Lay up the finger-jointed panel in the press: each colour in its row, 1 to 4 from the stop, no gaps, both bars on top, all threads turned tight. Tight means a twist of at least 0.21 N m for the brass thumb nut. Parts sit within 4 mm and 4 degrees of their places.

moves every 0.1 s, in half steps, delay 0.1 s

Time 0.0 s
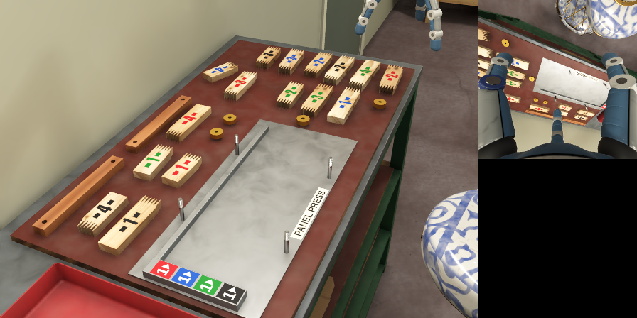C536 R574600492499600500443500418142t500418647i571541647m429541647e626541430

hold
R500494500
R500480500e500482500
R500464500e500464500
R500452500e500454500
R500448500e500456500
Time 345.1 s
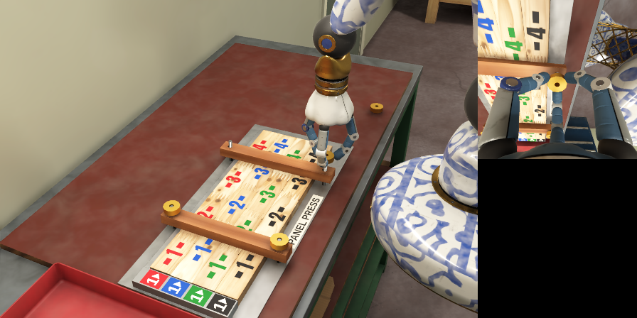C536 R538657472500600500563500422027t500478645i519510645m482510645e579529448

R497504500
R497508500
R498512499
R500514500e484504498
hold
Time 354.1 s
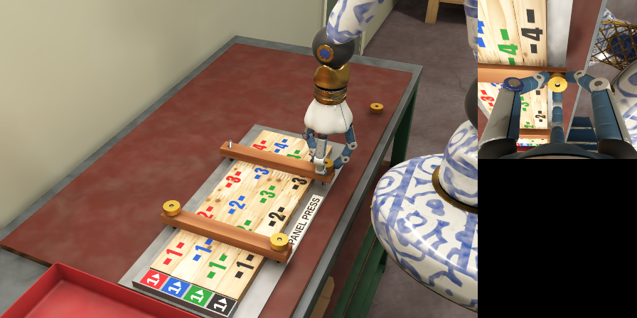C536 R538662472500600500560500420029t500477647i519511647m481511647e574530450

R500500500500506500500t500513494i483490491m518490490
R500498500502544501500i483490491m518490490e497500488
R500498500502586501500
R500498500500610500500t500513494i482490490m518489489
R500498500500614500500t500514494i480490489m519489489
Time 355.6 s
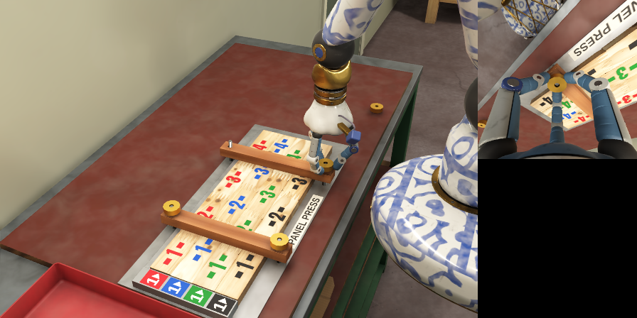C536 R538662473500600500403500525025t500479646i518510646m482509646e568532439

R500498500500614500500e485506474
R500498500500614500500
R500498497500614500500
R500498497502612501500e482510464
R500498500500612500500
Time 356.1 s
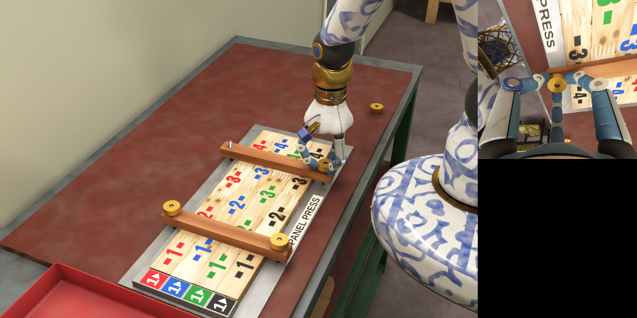C536 R538662473500600500471500596025t500479646i517511646m482510646e564533433

R500498500500612500500
R500498500500614500500e478522456
R498498499502614501500
R498498499500614500500
R500498500500612500500
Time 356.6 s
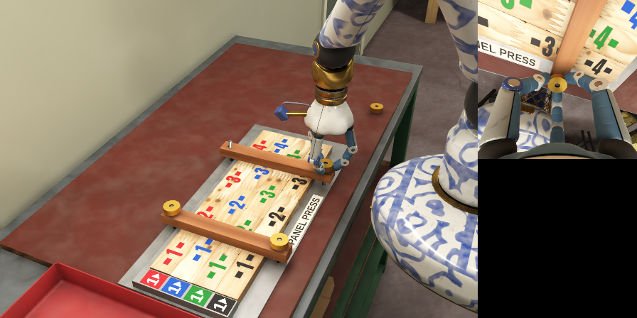C536 R538662472499600501567500575025t500480645i518511646m482510646e558538422

R500498500500612500500e468536452
R500498500500614500500
R500500500500614500500
R500498500500612500500
R500498500500612500500
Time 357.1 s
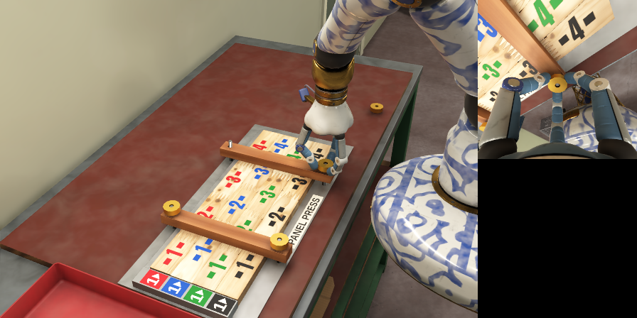C536 R538662472499600500598501482025t500479646i518511646m483510646e550547411

R500500500500606500500
R500498500500568500500
R500498500500528500500
hold
Rt500510495i484491491m517490490
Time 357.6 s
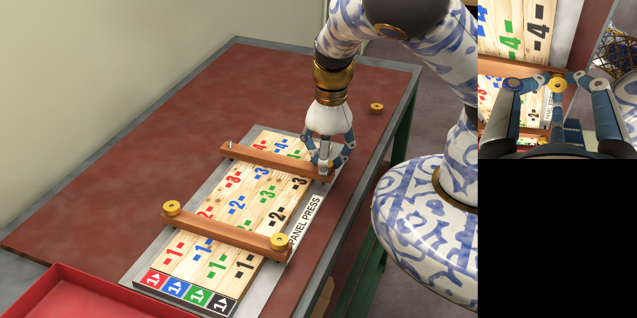C536 R538662473499600501570501429025t500479646i518511646m483510646e545554404

Rt500508496i487493493m514491492
hold
Rt500504499i493496497m507496497
Rt500501500i499500500m500501500
Rt500499500i500501500m499501500
Ri501501500m499501500
Rt500498500i501501500m499501500
Rt500498500i502501500m498501500
Rt500497500i502501500
Rt500498500i503501500m497502500
Rt500498500
Rm498501500
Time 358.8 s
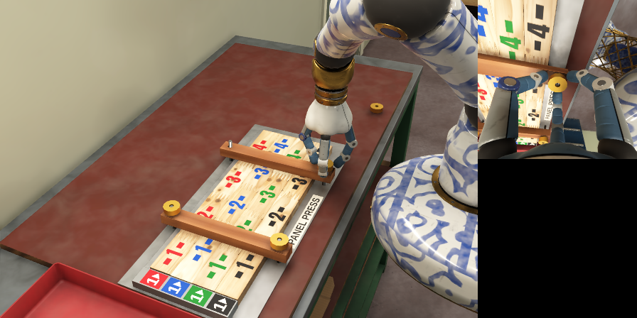C536 R537662473499600501570501429036t500474646i522513647m478513647e546554404

R500498500500476500500e502496501
R500496500500432500500t500499501
R500496500500400500500m499500500
R500496500500388500500t500499500
R500498500500388500500
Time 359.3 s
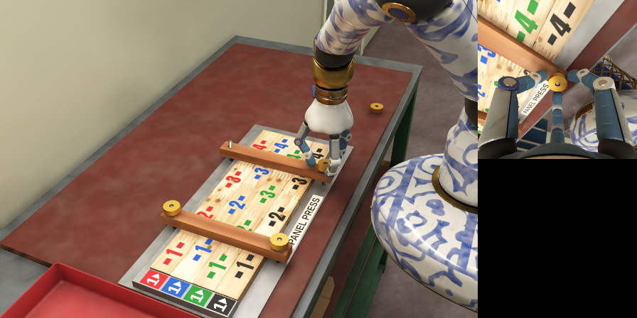C536 R538661472499600500596501472039t500472647i523514647m476513647e548550407

R500500500500388500500
R500500500500388500500
R500498500500388500500e530468540
R500498500500388500500
R500500500500388500500
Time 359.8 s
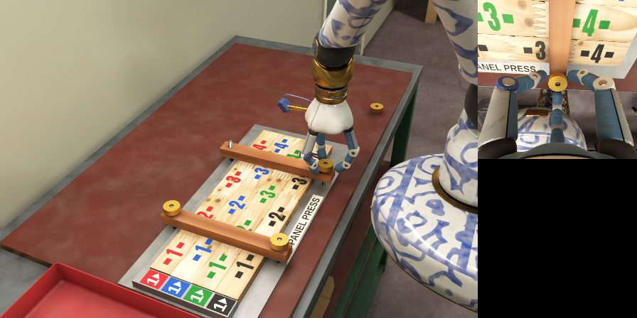C536 R538661472499600500574500567039t500472646i523514647m476513647e556540419

R499500502500388500500
R499498502500388500500
R500498500500388500500
R502500501500388500500e521486533
R500500500500388500500
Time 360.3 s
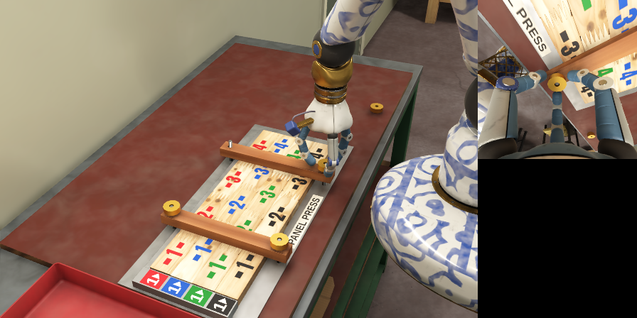C536 R538661472500600500482499598039t500472646i523514647m476513647e563534430

R500500500500388500500
R500500500500388500500
R500500500500388500500
R500498500500388500500
R500498500498388499500e510496517
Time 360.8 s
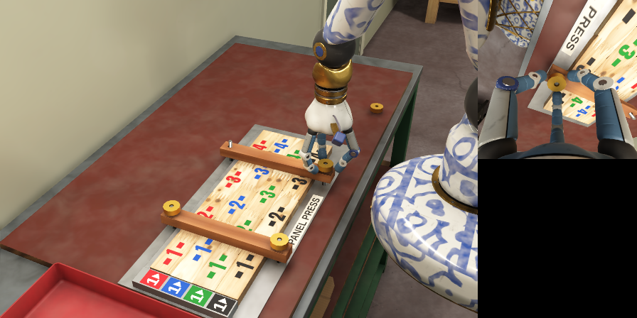C536 R537661472499600501407499536039t500472646i523514647m476513647e568531438

R500500500498388499500
R500500500500388500500
R500502500500388500500
R500504500500388500500
R500504500500412500500
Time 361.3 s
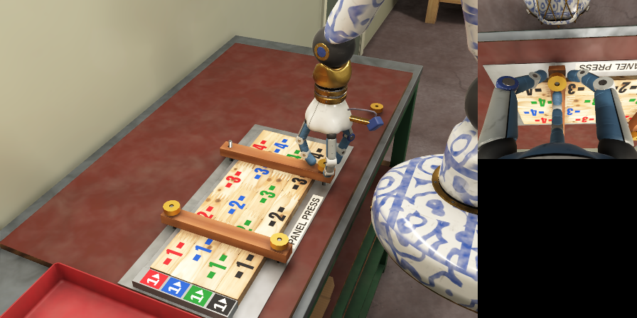C536 R538662472500600500420500440039t500472646i523514647m476513647e571531443

R500502500500456500500
hold
R500500500
hold
Rt500504500i496497500m505498500
hold
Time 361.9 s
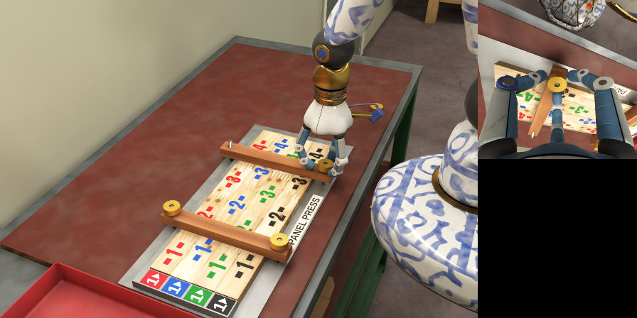C536 R538662472500600500441500419039t500472646i523513647m476513647e571531445

Rt500504500i495497500m505497500
Rt500504500i496498500m504497500
Rt500504500i499500500
Rt500502499i495498498m504498498
Rt500508497i487493494m512493494
Rt500511495i484491492m515491492
R500498500500524500500
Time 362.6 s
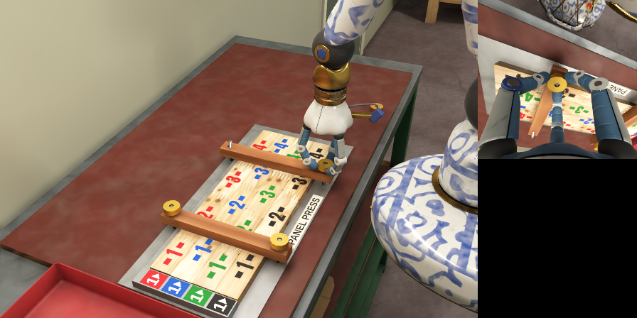C536 R538662472500600500441500419027t500478646i518511647m482510647e571531445

R500498500500568500500m514493493
R500498500500600500500e490502480
R500498500500612500500t500511495i484492492m515491492
R500498500500614500500t500512495i482491491m517490491
R502498501500614500500t500514493i481490489m519489489
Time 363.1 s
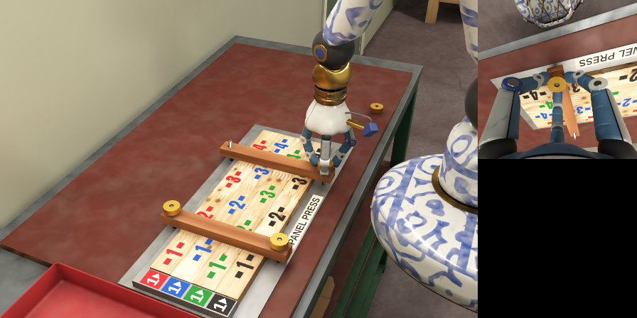C536 R537662473500600500402500478026t500478646i518510646m483510646e569531442

R501498498500614500500t500515493i480489488
R501498498500614500500e486506472
R501498498500612500500m519488489
R501498498500612500500
R501498498500614500500
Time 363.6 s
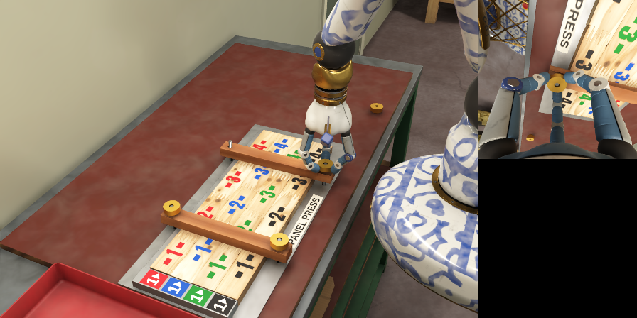C536 R538662473499600500431499572025t500479646i518510646m483510646e566532436

R501498498500614500500e480512466
R501498498500614500500
R500498497500614500500
R500498497500614500500
R498498499500612500500e473524453
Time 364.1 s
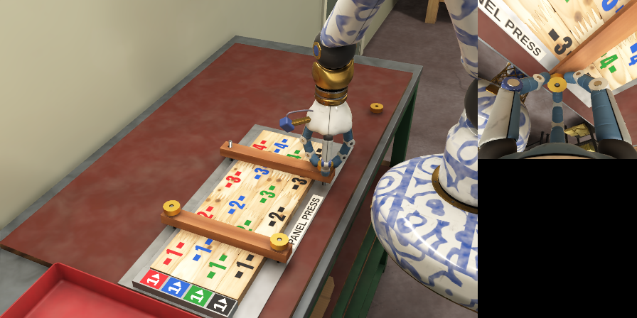C536 R538662473499600500526500596025t500479646i518510646m483511646e561536427

R498498499500614500500
R498498499500614500500
R498498499500588500500
R498498499500544500500
hold
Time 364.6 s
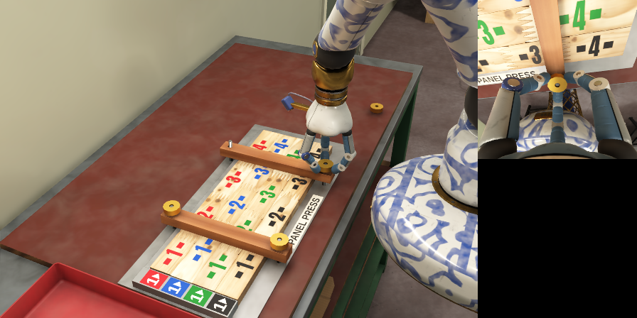C536 R538662472500600501592500540025t500479646i518510646m483511646e554542416

R500498500500502500500
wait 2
Rt500507497i489494495m510493495
Rt500501500i499500500m501500500
Rt500499500i501500500m499500500
Rt500498500i501501500m499500500
Ri501501499m498500499
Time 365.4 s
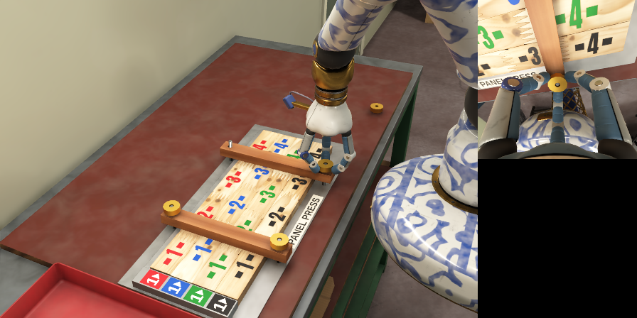C536 R538662472500600501593500537029t500477646i520511647m482512647e553543416

Rt500498499i502501499m498501499
Rt500494500i506503500m493504500
Ri505503500m494503500
Rt500496501m495502500
hold
R500494500
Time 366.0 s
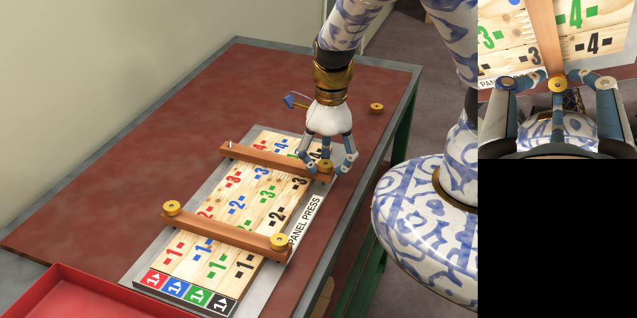C536 R538662472499600501593500538043t500471646i526514646m475515646e553543416

R500482500
R500468500
R500462500
R500468500e519494484
R500484500e508500489
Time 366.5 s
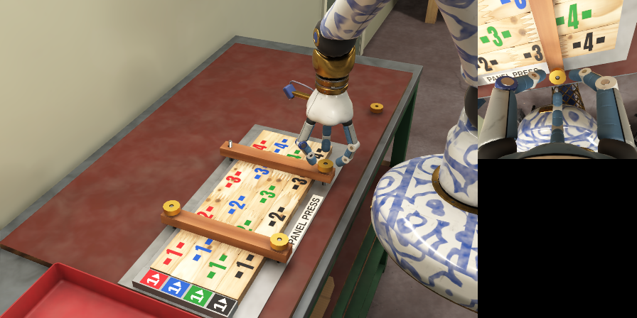C536 R538656472499600500593501538044t500470647i526515646m474515646e558541414

Re501502496
hold
hold
R521500535500468500500
R543502574500434500500
R555504600500416500500
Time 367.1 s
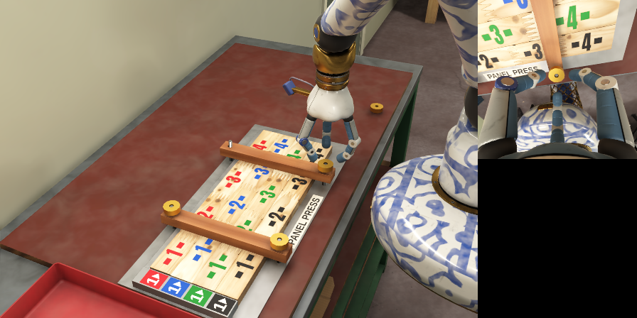C536 R539655474500600501589500545044t500470647i526515646m474515646e559540415

R559502605500410500500
R559502605502406501500
R561502607502404501500e507498602
R562502608501406498500
R561504607501406498500
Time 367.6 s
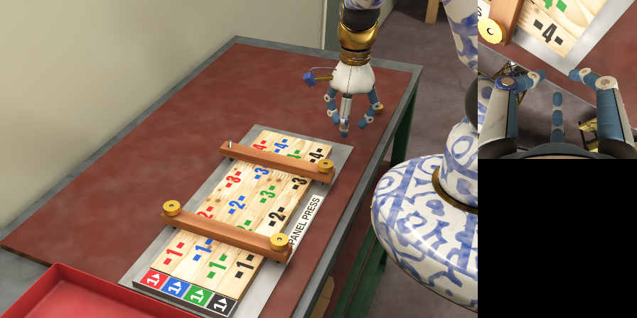C536 R554655501499600500529500596044t500470647i526515646m474515646e562535445

R562504608502406501500
R562502608502406501500
R564502606503406500500
R562504605503406500500
R558504597503414500500e524530575
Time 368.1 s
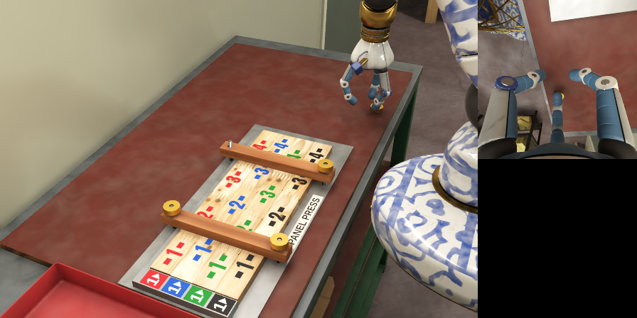C536 R570656529499600500447500585044t500470647i526515646m474515646e566539469

R548502583500428500500
R527500547500456500500
R511500518503482500500
hold
hold
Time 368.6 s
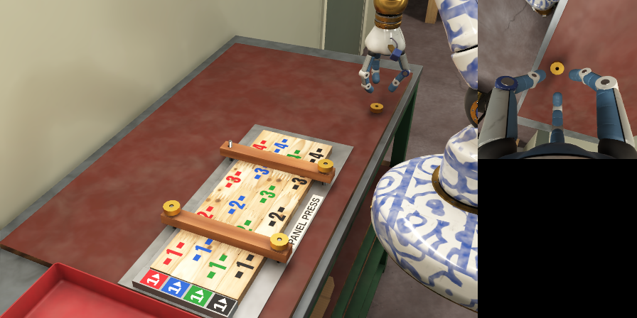C536 R580657546500600500412500547044t500470647i526515646m474515646e571544482

R500528500500502500500
R501556498
R501562498
R498548499
R498538499
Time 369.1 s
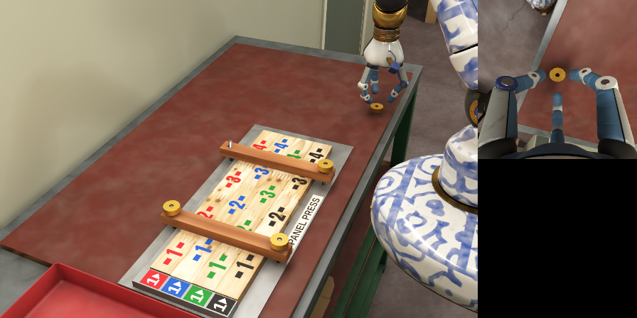C536 R580664546500600500412500547044t500470647i526515646m474515646e569548487

R500532500
R500518500
R501506498
hold
hold
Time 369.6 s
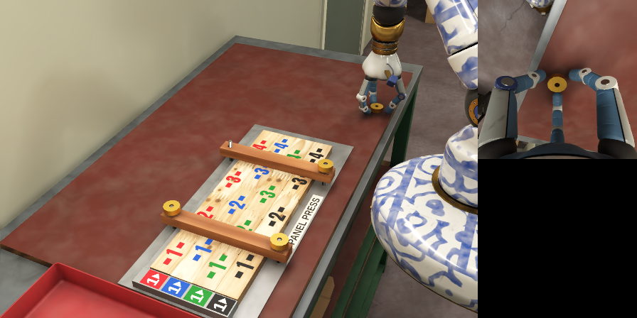C536 R580672546500600500412500547044t500470647i526515646m474515646e569551490

Rt500503500i498499500m502499500
Rt500508500i493496500m507496500
Rt500501500i498499500m502498500
Rt500504498i494497498m505496498
Rt500502500i498499500m501499500
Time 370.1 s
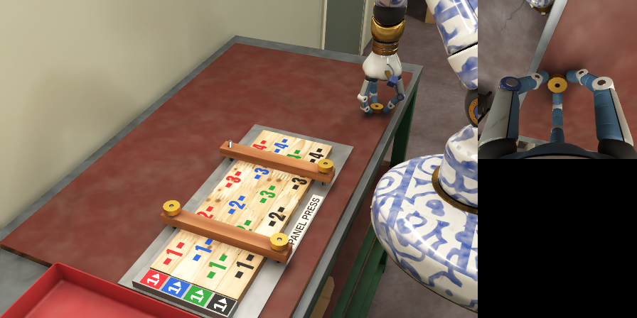C536 R580672546500600501412500547035t500475647i522512646m478513646e569551490

Rt500504501i497498501m503498501
Rt500503501i498499501
Rt500503500i497498500m504498500
Rt500503498i497498498m504498498
Rt500506497i493496496m507496496
R500496500t500509496i489494494m511494494
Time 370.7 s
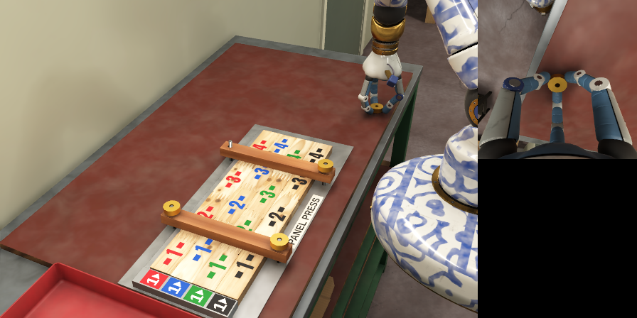C536 R580672546500600501412500547028t500478647i519511647m480511647e569551490

R500482500t500508497i490494495m510494495
R500462500
R500442500
R500428500i491495496
R500428500
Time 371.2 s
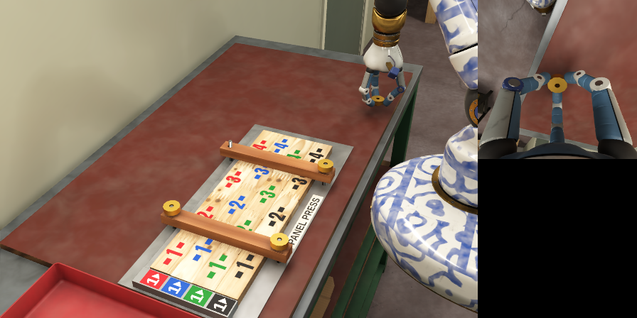C536 R580665546500600501412500547026t500479646i518510646m481510646e570547486

R500440500
R500466500e497490483
R500488500
hold
hold
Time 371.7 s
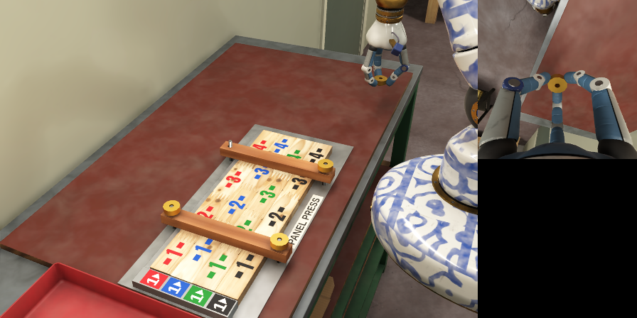C536 R580653545500600501412499547026t500479646i518510646m481510646e571543480

R463498480500466500500
R424498459500430500500
R399498445500410500500
R395498443500406500500
R395498443500404500500
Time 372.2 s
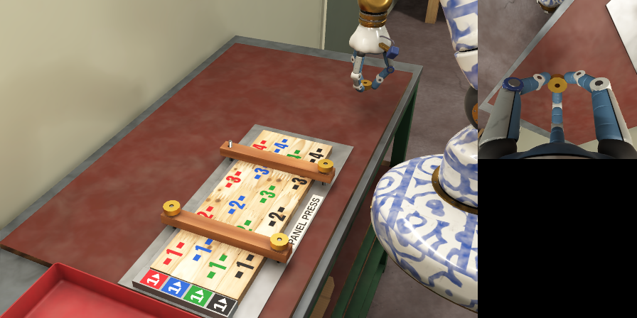C536 R570653540500600501402500517026t500479646i518510646m481510646e570540475

R395498440500404500500
R394498442499404502500
R394500442499404502500
R394498442500404500500
R395498443500406500500e472506484
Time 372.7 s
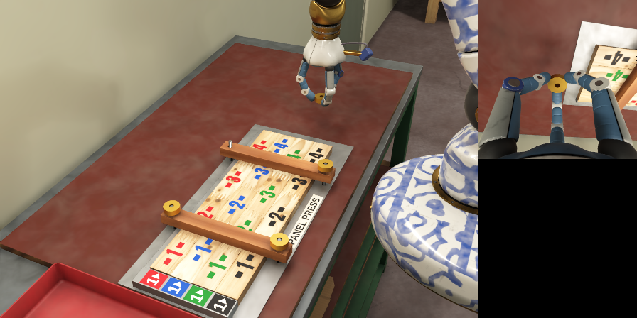C536 R542653525500600500424500435026t500479646i518510646m481510646e568538468

R394498442499406502500
R394498442499404502500
R397498441499404502500
R397498441499404502500
R394498442499404502500
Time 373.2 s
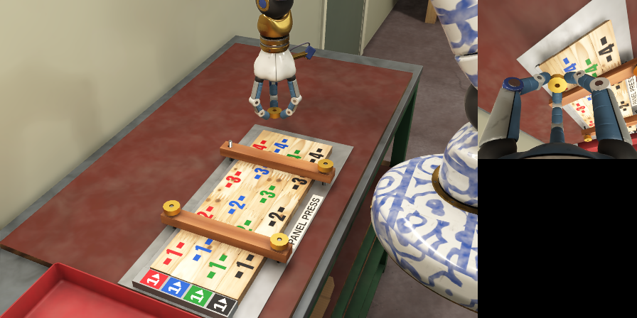C536 R512653509500600501509500400026t500479646i518510646m481510646e560541466

R399502445499410502500
R428520460499434502500
R459534478500460503500
R483526490
R495508496502496501500
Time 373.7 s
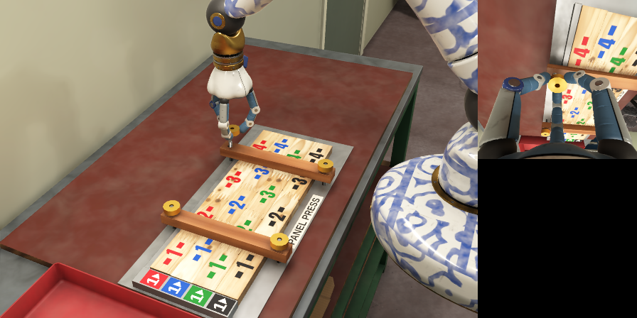C536 R490656497500600500570500428026t500479646i518510646m481510646e551548468

R500500500500500500500
hold
R502500501
hold
R500502500
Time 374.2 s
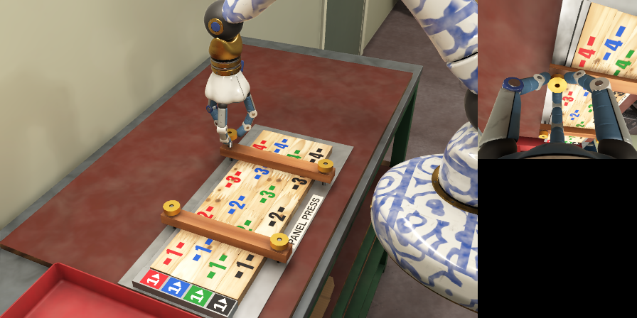C536 R490658497500600500571500430026t500479646i518510646m481510646e550548468

R500506500
R500512500
R502512501
R500508500
hold
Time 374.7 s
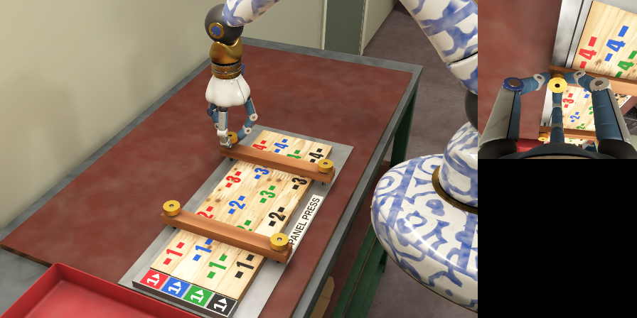C536 R490659497500600500571500429026t500479646i518510646m481510646e549549468

hold
hold
R502506501500546500500e487502483
R502512501500590500500
R500510500500612500500
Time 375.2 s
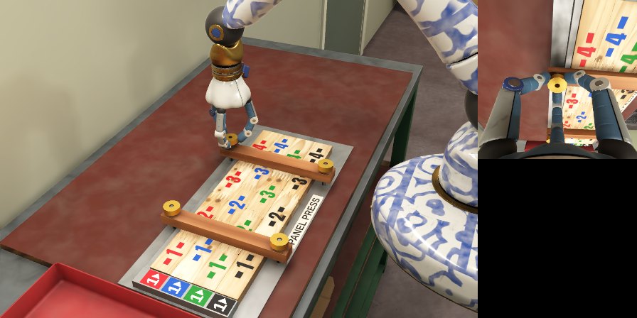C536 R490661497500600500554500416026t500479646i518510646m481510646e548550467

R500504500500614500500
R503502500500614500500
R501502498500612500500
R500502500500612500500e480506466
R500502500498614499500
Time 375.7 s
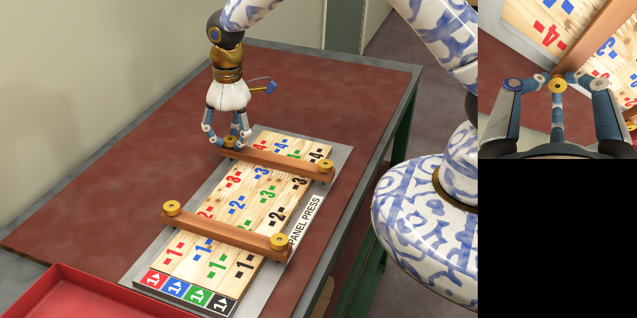C536 R490662497499600500457500410026t500479646i518510646m481511646e544550460

R500502500498614499500
R500502500500614500500
R501502498501614498500
R501502498500614500500
R500502500500612500500e482514467
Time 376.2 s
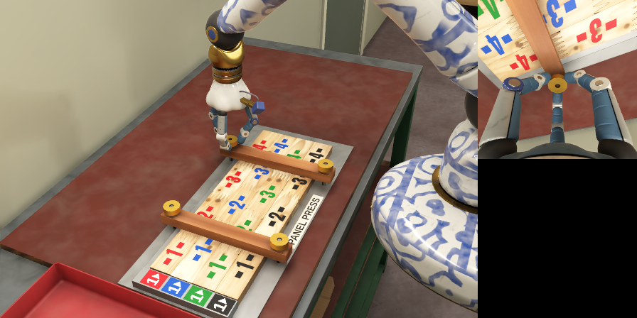C536 R490662497500600501400500490026t500480646i518510646m481511646e540552452

R500502500500612500500
R500502500500614500500
R500502500500614500500
R500502500500614500500e481518469
R500502500500614500500
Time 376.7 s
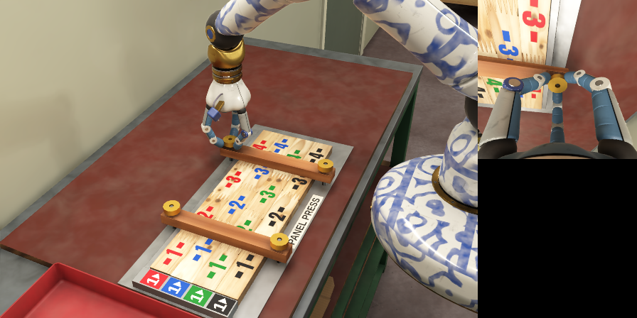C536 R490662497499600501432499573026t500479646i519510646m482511646e536555445

R500502500500612500500
R500502500500612500500e481524471
R500502500500614500500
R500502500500614500500
R500502500500614500500
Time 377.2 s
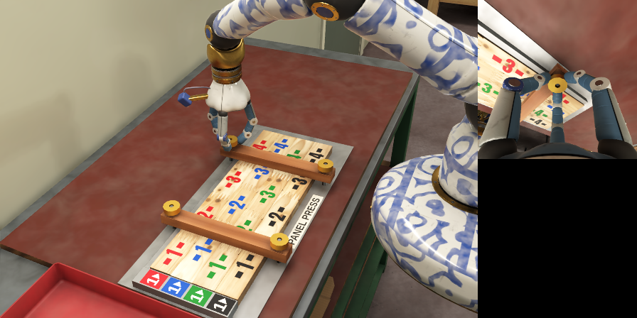C536 R489662497499600501537500593026t500480646i519510646m482511646e531561437

R500502503500614500500e482530474
R502502501500614500500
R500502500500612500500
R502502501500612500500
R502502501500614500500e485530479
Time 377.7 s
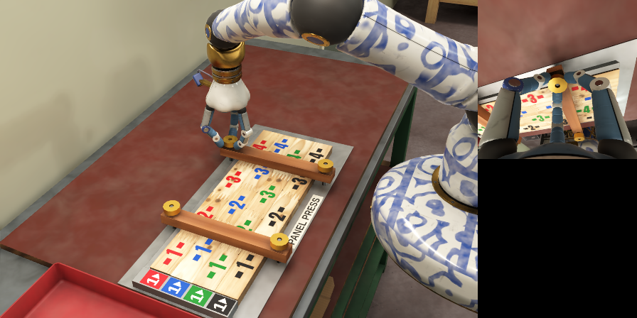C536 R489662497499600501599501517026t500479646i519510646m481511646e527567431

R502502501500614500500
R502502501500606500500
R502502501498568499500
hold
R502502501500504500500
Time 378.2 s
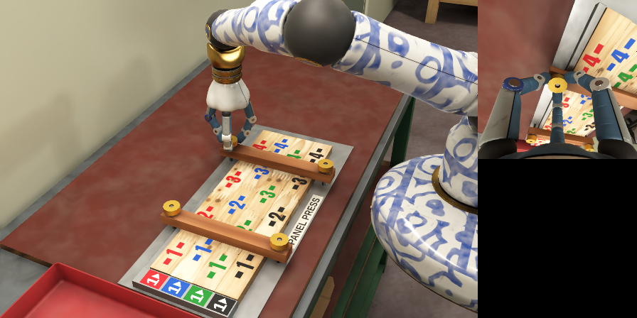C536 R489662497499600501581501441026t500479646i518510646m481511646e524573427

Ri491496497m509493496
hold
Rt500506498i493497498m507495497
R500502500t500502499i498499499m503499499
Rt500499500i501500500m500501500
Rt500499500i502500500m499501500
Rt500498500i502500500m499501500
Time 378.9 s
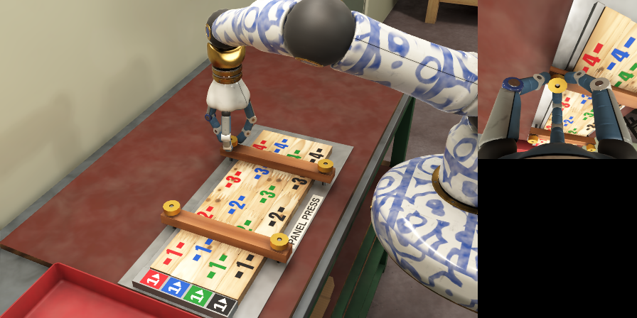C536 R489662497499600501580502440029t500478646i519511646m480511646e524573427

Rt500497500i502501500m498501500
Rt500496500i503502500m497502500
Ri502501500m498501500
Rt500498500i502501500m499501500
Ri501501500m499501500
R500498500500494500500t500499500i501501500
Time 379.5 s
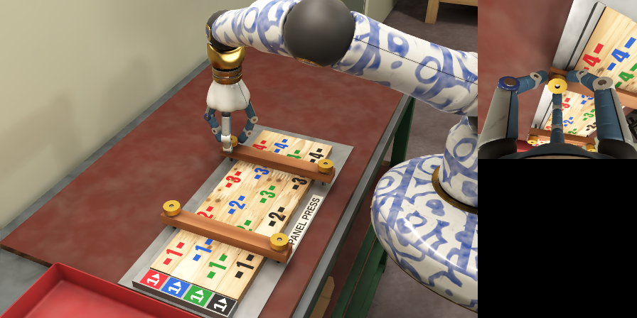C536 R489662497499600501580501440036t500474646i522512646m477513646e524573427

R500494500500456500500e503494502
R500492500500414500500
R500494500500390500500
R502496501500386500500
R500498500500386500500e513474517
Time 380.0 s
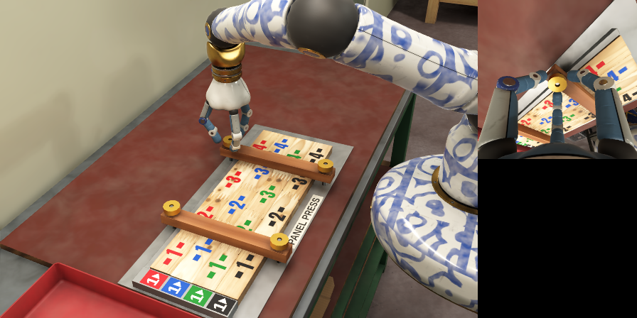C536 R489661497499600501599501487039t500473646i523513646m476514646e526570429

R500498500500388500500
R500500500500388500500
R500498500500386500500
R500498500500386500500e515476521
R500500500500388500500
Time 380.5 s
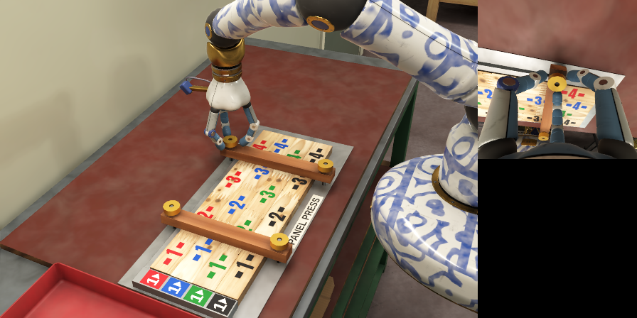C536 R489661497499600500563500578039t500473646i523513646m476514646e530563435

R501500498500388500500
R502498501500386500500
R500498500500386500500
R500500500500388500500e515484526
R500500500500388500500
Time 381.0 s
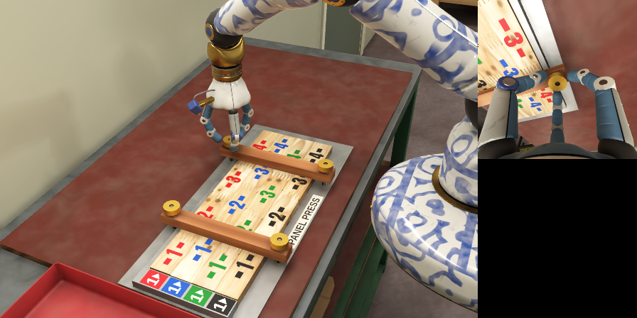C536 R490661497500600501466499594039t500473646i523513646m476514646e534557442

R501500498500388500500
R500498500500388500500
R502500501500386500500e514488528
R500500500498386499500
R500500500498388499500
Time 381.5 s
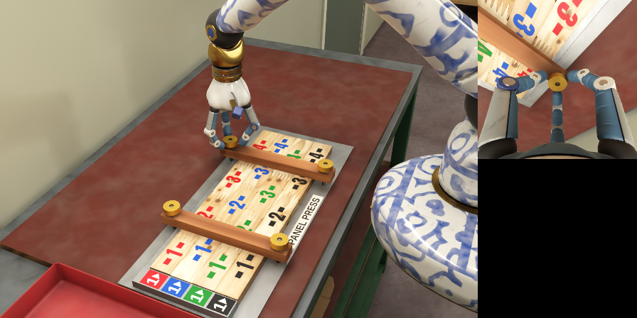C536 R490661497499600501402499521039t500473646i523513646m476514646e538553449

R500498500500388500500
R502498501500388500500
R500500500500388500500e514494525
R499500502500386500500
R500500500500386500500
